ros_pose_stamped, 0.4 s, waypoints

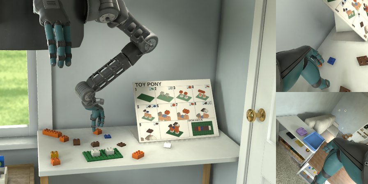R 632 -72 1355, 0 0 -100, 100 0 0, 96, tips 15 -12 123, 21 106 124, 4 106 125, -13 107 122. L -198 305 852, 0 0 -100, 74 -67 0, 56, tips 15 -11 124, 23 -82 126, 6 -82 125, -10 -40 66. Base. Camera 1579 -300 1535, -88 40 -26, 41 91 3
right_pose: {position: {x: 0.6319, y: -0.0723, z: 1.3549}, orientation: {x: -0.707, y: -0.707, z: 0.000, w: 0.001}}
right_gripper: {position: 0.0960}
right_thumb: {thumb_x: 0.0149, thumb_y: -0.0120, thumb_z: 0.1231}
right_index: {index_x: 0.0211, index_y: 0.1056, index_z: 0.1242}
right_middle: {middle_x: 0.0039, middle_y: 0.1063, middle_z: 0.1253}
right_ring: {ring_x: -0.0125, ring_y: 0.1067, ring_z: 0.1216}
left_pose: {position: {x: -0.1977, y: 0.3054, z: 0.8520}, orientation: {x: -0.914, y: -0.406, z: -0.001, w: 0.000}}
left_gripper: {position: 0.0563}
left_thumb: {thumb_x: 0.0145, thumb_y: -0.0107, thumb_z: 0.1243}
left_index: {index_x: 0.0233, index_y: -0.0819, index_z: 0.1256}
left_middle: {middle_x: 0.0059, middle_y: -0.0822, middle_z: 0.1248}
left_ring: {ring_x: -0.0098, ring_y: -0.0404, ring_z: 0.0661}
base: {forward: 0.0000, left: 0.0000, turn_left: 0.000}

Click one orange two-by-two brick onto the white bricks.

right_pose: {position: {x: 0.6319, y: -0.0721, z: 1.3551}, orientation: {x: -0.707, y: -0.707, z: 0.000, w: 0.000}}
left_pose: {position: {x: -0.2873, y: 0.3394, z: 0.8460}, orientation: {x: -0.970, y: -0.242, z: 0.000, w: -0.002}}
left_thumb: {thumb_x: 0.0146, thumb_y: -0.0103, thumb_z: 0.1243}
left_index: {index_x: 0.0233, index_y: -0.0825, index_z: 0.1256}
left_middle: {middle_x: 0.0058, middle_y: -0.0830, middle_z: 0.1248}
left_ring: {ring_x: -0.0098, ring_y: -0.0404, ring_z: 0.0662}
base: {forward: 0.0001, left: 0.0000, turn_left: 0.000}
